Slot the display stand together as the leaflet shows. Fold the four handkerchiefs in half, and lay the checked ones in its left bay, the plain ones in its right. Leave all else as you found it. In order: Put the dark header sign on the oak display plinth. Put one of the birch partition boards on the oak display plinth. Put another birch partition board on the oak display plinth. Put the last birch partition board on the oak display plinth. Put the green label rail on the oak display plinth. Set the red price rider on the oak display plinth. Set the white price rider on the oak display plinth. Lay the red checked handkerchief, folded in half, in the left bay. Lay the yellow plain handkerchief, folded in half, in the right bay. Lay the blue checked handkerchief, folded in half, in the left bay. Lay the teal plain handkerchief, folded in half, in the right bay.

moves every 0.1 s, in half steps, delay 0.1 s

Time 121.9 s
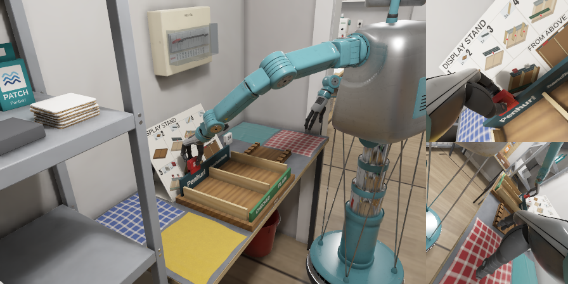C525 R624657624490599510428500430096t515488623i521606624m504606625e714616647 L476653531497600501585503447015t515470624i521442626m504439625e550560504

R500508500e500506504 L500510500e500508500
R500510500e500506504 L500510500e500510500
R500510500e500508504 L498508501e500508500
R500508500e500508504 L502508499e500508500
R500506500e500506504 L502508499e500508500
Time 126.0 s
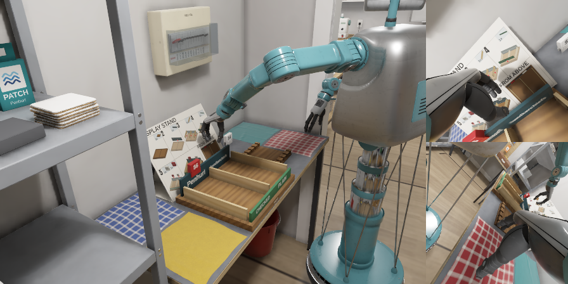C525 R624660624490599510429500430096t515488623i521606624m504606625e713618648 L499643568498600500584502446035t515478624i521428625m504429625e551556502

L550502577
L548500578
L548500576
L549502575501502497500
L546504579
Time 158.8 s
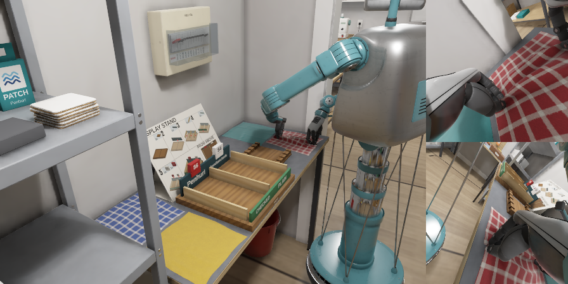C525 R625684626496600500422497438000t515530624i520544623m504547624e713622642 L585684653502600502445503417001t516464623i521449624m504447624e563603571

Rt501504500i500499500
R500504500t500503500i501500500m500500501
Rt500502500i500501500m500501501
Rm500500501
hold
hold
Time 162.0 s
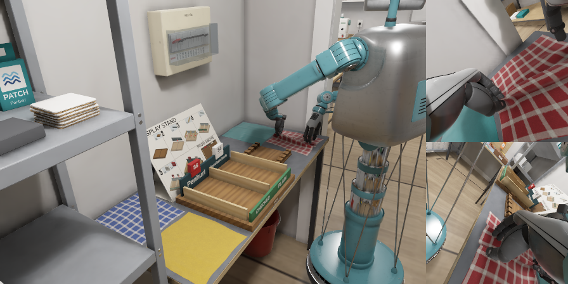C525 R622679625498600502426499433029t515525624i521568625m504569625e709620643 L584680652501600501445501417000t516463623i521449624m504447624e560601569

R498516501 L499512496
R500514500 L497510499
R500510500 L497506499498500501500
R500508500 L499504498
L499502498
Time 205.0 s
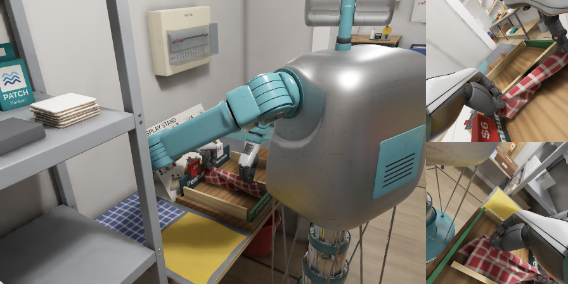C525 R529658501508599510436513425000t516544624i520558625m504548625e607614533 L493657528509599511439514422000t515463624i521449626m504449625e463593438

R495506491496500501500 L492506490499498503500
R491510488497500503500 L491510486497498503500
R490512485497500503500 L489512483495498504500
R489512483495502504500 L486514480495496504500
R489514483495502504500 L486514480495496504500
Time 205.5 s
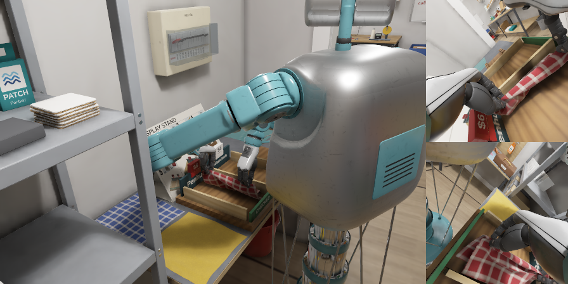C525 R527660498506600506435509424000t516544624i520558625m504548625e606616531 L490660524506600508441510420000t515463624i521449626m504449625e462592435

R489516483495500504500 L489516481493498505500
R490518485495500504500 L487518481495498504500
R491518486497500503500 L487520483495498504500
R493520486497500503500 L489520483495496504500
R493520488497500503500 L490520485
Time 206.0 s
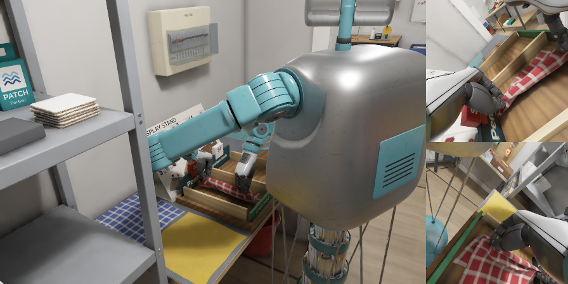C525 R524665493503600503435504424000t516544624i520558625m504548625e606618527 L487665519502600503443504418000t515463624i521449626m504449625e462592433

R494520489497500503500 L491520486497498503500
R494518489497500503500 L491520488496498501500
R495514491 L495516491496498501500
R496512495498500501500 L495512493
R497508497 L497508497
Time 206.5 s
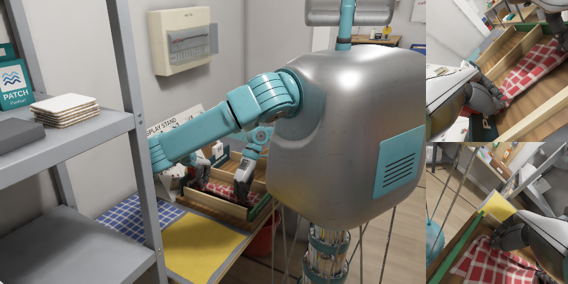C525 R522669491501600500435501424000t516544624i520558625m504548625e605619525 L485669516500600501444501417000t515463624i521449626m504449625e463593432

L497506497498498501500
R499502498
hold
hold
hold
R500502500t500507497i500496499m500499499 L500504500t501496499i500502499m499500500
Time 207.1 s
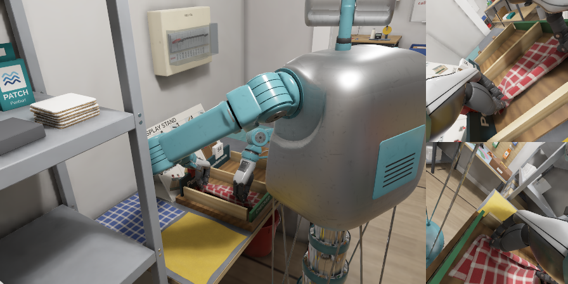C525 R522670490500600500435500424000t516544624i520558625m504548625e605619524 L485670515500600500445500417000t515463624i521449626m504449625e463593432

R500506500t499498499i500501500m500507500 L499510498t501501500i500495500m500494501
R500508500t499488500i501506500m500514500 L499512498t500508500i500489500m500487500
R500506500t499484500i501507500 L499512498t500510500i500482501
R500504500i500507501m500512501 L499508498i500488500m500490500
R500504500 L499506498
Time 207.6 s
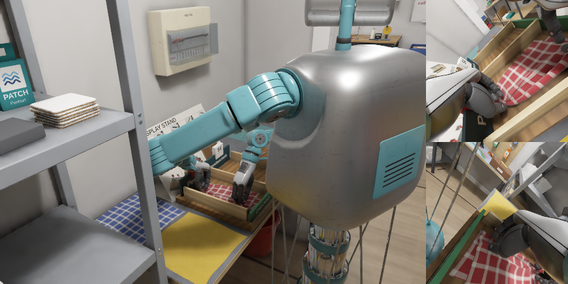C525 R522671490500600500435500424017t515531624i521565625m504562625e605620524 L484673515500600500445500417022t515471624i521434626m504436625e463595432

Ri500501500 Li500500499
hold
R500498500t500499501 L500498500
R500494500 L500494500e496490501
R501490502 L500488500
R501486502 L500484500
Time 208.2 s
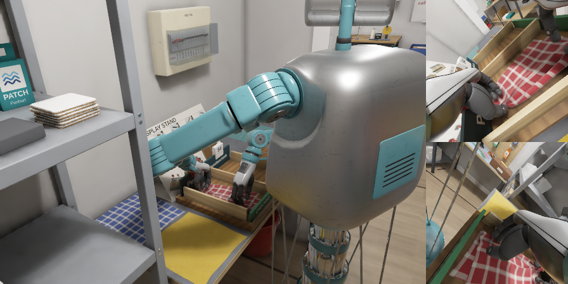C525 R522671490500600500435500424023t515528625i521566625m504566626e605619524 L484672515500600500445500417025t515473624i521434625m504433625e463593432

R501480502 L501478502
R501474504 L502470506
R504470505 L505464507
R504470505 L505466507
R503482503 L504478505
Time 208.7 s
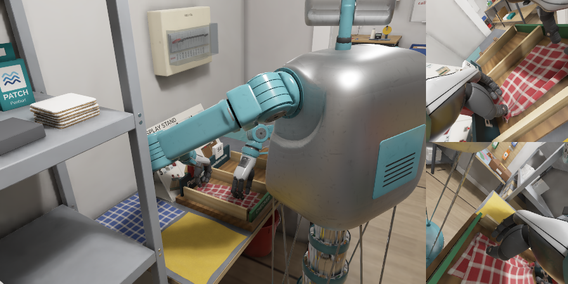C525 R523664491500600500435500424023t515528625i521566625m504566626e606618527 L485665516500600500445500417025t515473624i521434625m504433625e461590431

hold
hold
hold
R499500503 L501502502
R500504504500498500500 L501504504
R503508509 L505508507502498499500
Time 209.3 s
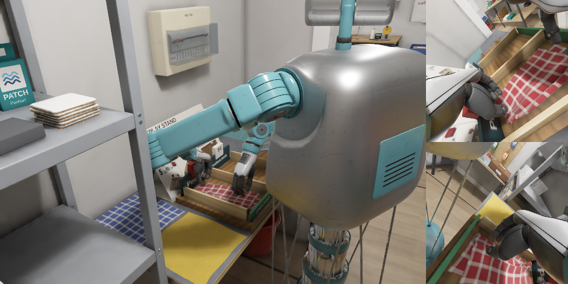C525 R523663492500600500435500424023t515528625i521566625m504566626e605618527 L485663517500600500445500417025t515473624i521434625m504433625e461590432

R505510513498496501500 L505512509502496499500
R506514517498496501500 L507516512500496500500
R506516521500496500500 L507516514500496500500
R506516521500494500500 L509516514500494500500
R506516521 L509518512501494502500
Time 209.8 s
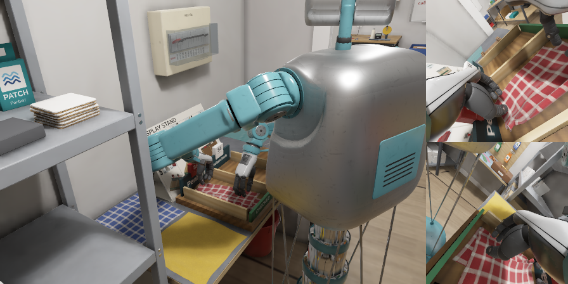C525 R524667497500600499438500421023t515528625i521566625m504566626e607617528 L487667520500600500448500414025t515473624i521434625m504433625e463593435

R507516519501496502500 L509518512
R506520515500494500500 L506520511500496500500
R504522511 L503520507
R503520507500498500500 L504520505500498500500
R501518504 L503516503500498500500
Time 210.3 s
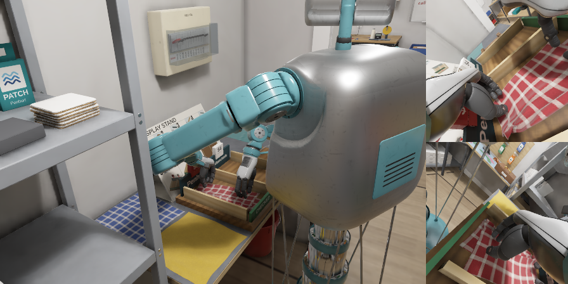C525 R526672500500600499441499419023t515528625i521566625m504566626e608618529 L489673522500600500451500413025t515473624i521434625m504433625e465596437

R501514502500498500500 L501512502
R501508502 L501508502
R501506502
L500502500
hold
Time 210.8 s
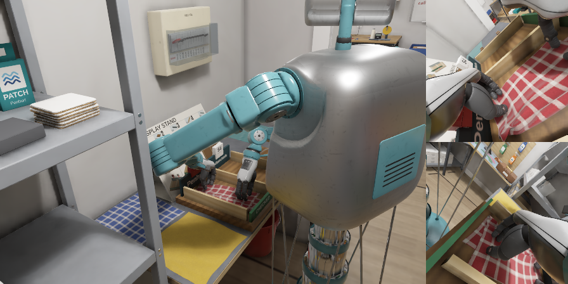C525 R526675501500600499442499419023t515528625i521566625m504566626e608618528 L489675522500600500452500413025t515473624i521434625m504433625e466597438

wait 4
R500502500 L500502500
R500504500
L500504500
R500502500
R500502500 L500502500
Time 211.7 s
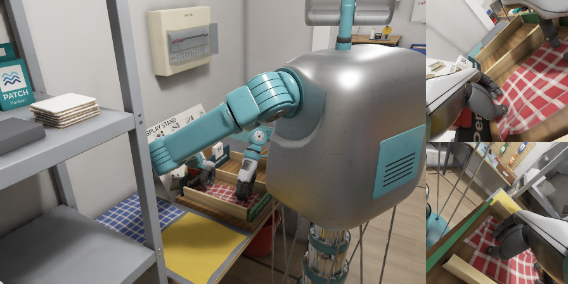C525 R526675501500600499442499419023t515528625i521566625m504566626e607618528 L489675522500600500452500413025t515473624i521434625m504433625e466597438

R500502500 L500502500
R500502500
hold
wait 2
L500502500
R500502500
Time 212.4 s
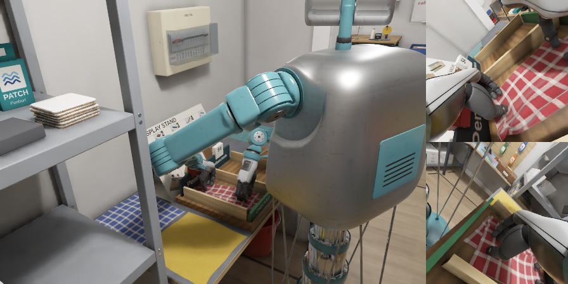C525 R526676501500600499442499419023t515528625i521566625m504566626e607618528 L489676523500600500452500413025t515473624i521434625m504433625e466598438

L500502500
R499502498 L500502500
R500502496500502500500 L504502500500502500500
R502504493500506500500 L506502500500504500500
R502504493500508500500 L506502500500506500500
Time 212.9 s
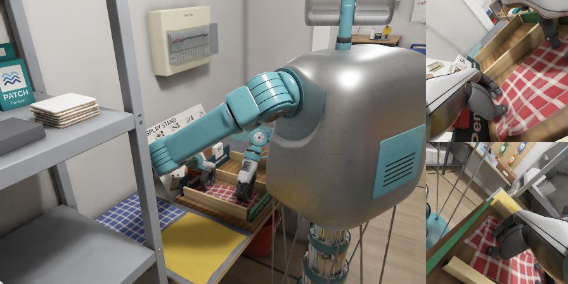C525 R526676500500600499440499420023t515528625i521566625m504566626e608619527 L490676523500600500450500413025t515473624i521434625m504433625e466598439

R501502491500508500500 L506504500500508500500
R502502489500506500500 L508504499500508500500
R503502490500506500500 L507502497500508500500
R501500491500506500500 L508502499500508500500
R501502491500506500500t500500499 L508502499500506500500
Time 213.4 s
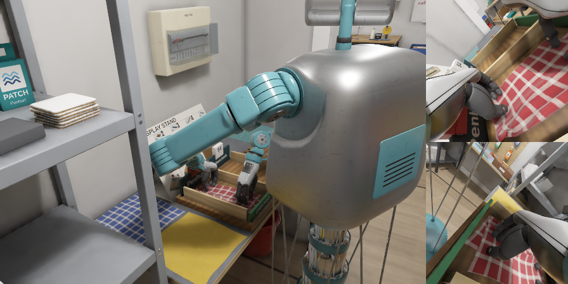C525 R526676498500600500435500424023t515528625i521566625m504566626e610620526 L492676522500600501444501417024t515473624i521434625m504434625e467598439

Li499499501
R501502497500502500500t501501499
R500500500 L502502499
hold
Rt500500501m501501500 Li500498500
Rt500496501i500504501m501505500
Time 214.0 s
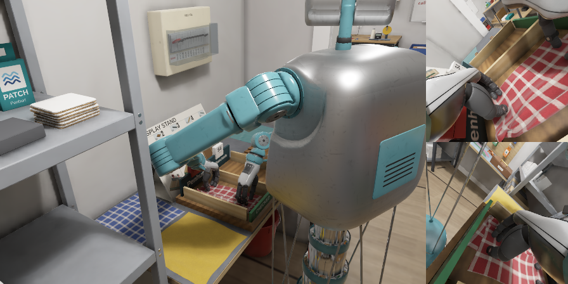C525 R526676497500600500434500425022t515528624i521566625m504566626e610620526 L492676522500600501443501418024t515473624i520434625m504433625e467598440

Rt500490500i500510500m501512499 L500500500i501497500
R500498500t500483500i500514500m500516499 L500498500
R500496500t500479500i500515500m500514500 L500492500
R500492500t500487500 L500486500i500500501
R500490500t500496500 L498482501i500501500
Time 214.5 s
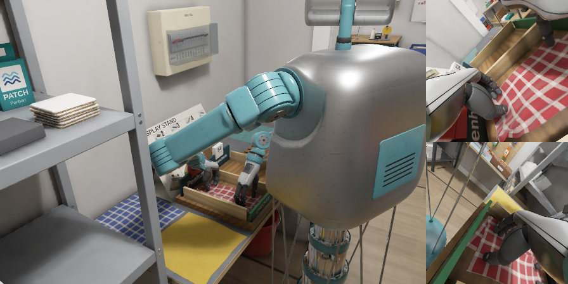C525 R526675497500600500434500425060t515508624i521583626m505583625e610620526 L492675522500600501443500418026t515473624i521431626m504433625e466598439

R500490500 L498480501i500502500
R500490500 L497480499
R500490500 L497480497
R501490502 L494482496
R503490503499500503500 L493482494
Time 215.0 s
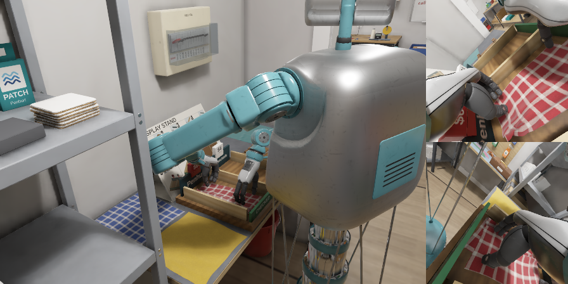C525 R527673497500600500434500425060t515509624i521584626m505584625e610620527 L492670522500600501443500418025t515473624i521433626m504433625e464595438

R505492502496502506500 L493482492
R505494502490504508500 L493484492
R508496505489506511500 L493484492497498499500
R508498505489506511500 L491484493
R508500505489506511500 L493484492
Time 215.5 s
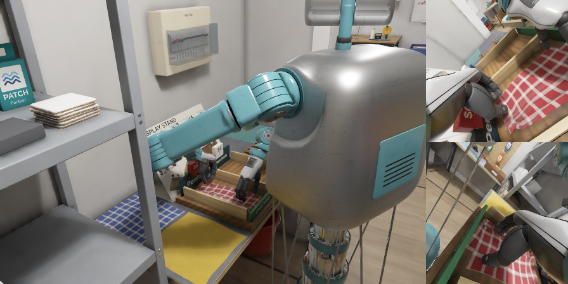C525 R528671498492599492431489428060t515509624i521584626m505584625e617621527 L489665519500600500444500417025t515473624i521433626m504433625e463592435

R508500505491504510500 L493486494
R508498505492504507500 L493488494
R505500502493502505500 L496490495
R503502501495502504500
R501500502 L497498499
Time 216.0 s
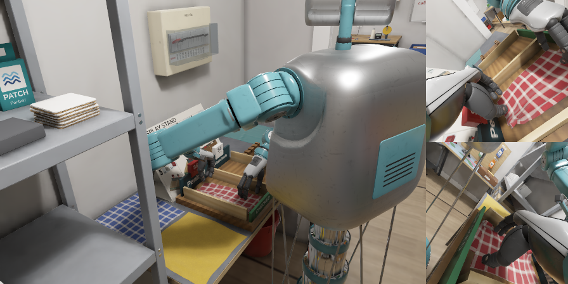C525 R529671499485598486430480431060t515509624i521584626m505584625e622623527 L488662518500600500444500417025t515473624i521433626m504433625e462591433

hold
hold
hold
R503506501
R506512504
R508514504
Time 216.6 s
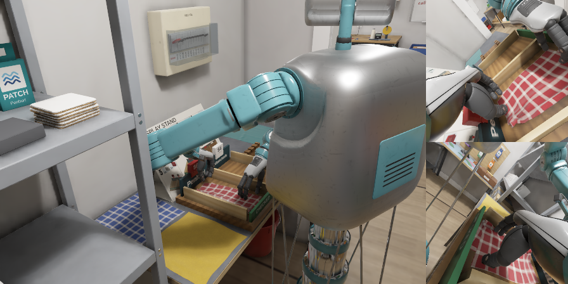C525 R530672499485598486430479432060t515509624i521584626m505584625e622623527 L488662518500600500444500417025t515473624i521433626m504433625e461591433

R506512504
R503510503
R501508502
hold
hold
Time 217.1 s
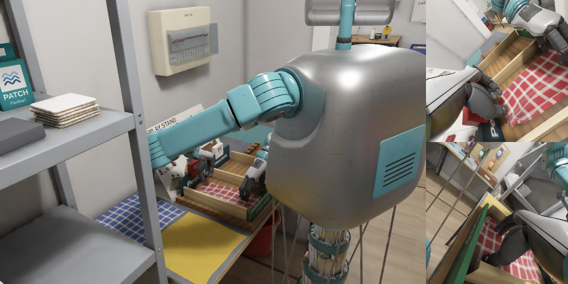C525 R531674500485598486430479432060t515509624i521584626m505584625e623623526 L488662518500600500444500417025t515473624i521433626m504433625e462591433

hold
hold
hold
R500502500
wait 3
R499500498
R500500494
R500500489t500501500
R502500489
R501500491
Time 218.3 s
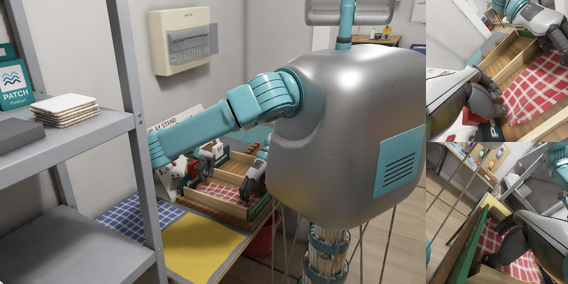C525 R531674498485598486430479432060t515509624i521584626m505584625e623624526 L488662518500600500444500417025t515473624i521433626m504433625e462591433

R501502491
R500502489
R502502489
R502502489t500499500
R502500489
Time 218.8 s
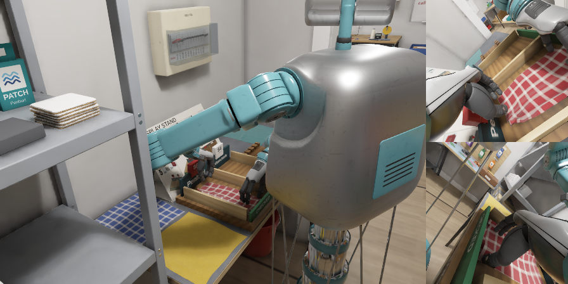C525 R531675496485598486430479432060t515510624i521584626m505584625e623624525 L488662518500600500444500417025t515473624i521433626m504433625e462591433

R500500489
R501500491
R501500491
R501500491
R501500491
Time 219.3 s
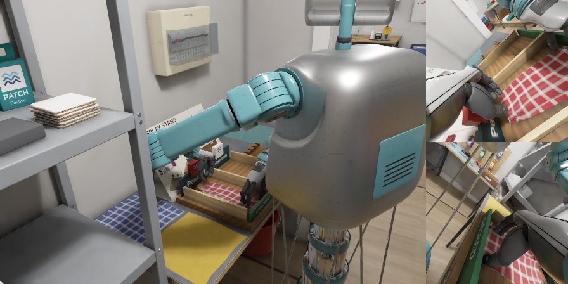C525 R531674493485598486430479432060t515509624i521584626m505584625e624625524 L488662518500600500444500417025t515473624i521433626m504433625e462591433

hold
Rt501500500
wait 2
R501492502t500505500i500496500m499495500 L500494500t500506500i500494500m500494500
R499482503 L502488499t500511500i500489500m500489500
R497464503i500496500m500496500 L503484501500496500500t500512500i500488500m500489500
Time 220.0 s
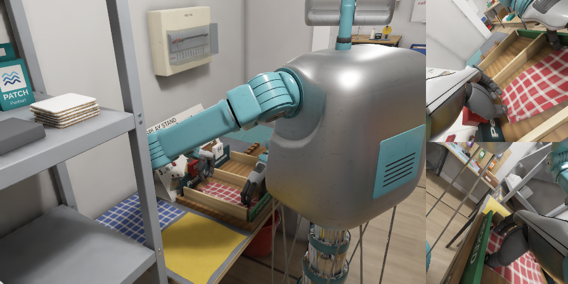C525 R532673492485598486430479432056t515511624i521582626m504582625e624625524 L488661518500600500444500417031t515476624i521430626m504430625e461590433

R498448505t500504500m500499500 L503484503500490500500
R500442517500502500500t500501500 L505488502500484500500
R501446525500506500500t500503500i500498500m500498500 L504494500500480500500
R500464528499516498500t500499500i500499500m500499500 L503498501500478500500
R500484523499528496500 L503500501500478500500
